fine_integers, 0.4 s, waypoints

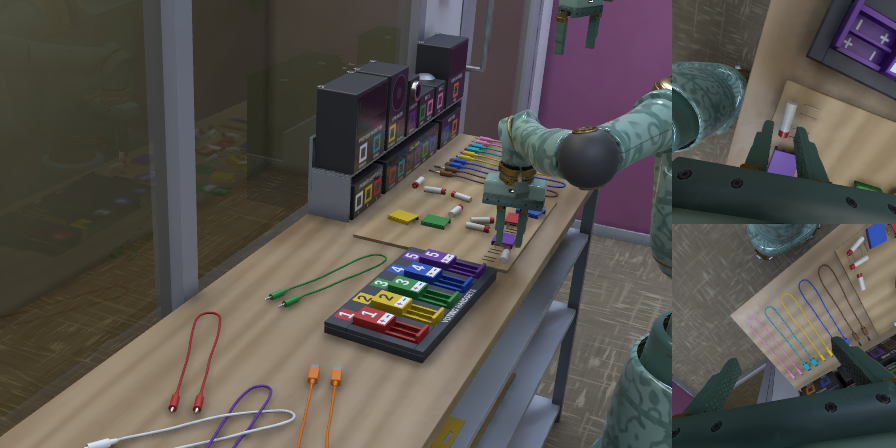R 480 -185 1109, 0 0 -100, 19 98 0, 110. L 321 359 848, -1 -1 -100, 94 35 -1, 26. Base. Camera -379 1810 1555, 56 -73 -40, -78 -62 4
47955,-18475,110928,-2943,-31249,-42,11000,32058,35902,84786,-17919,-25800,156,2596,0,0,0

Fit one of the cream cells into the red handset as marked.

47958,-18480,110927,-2944,-31247,-42,11000,32299,36265,82527,-18203,-25594,162,2596,-2,9,-1
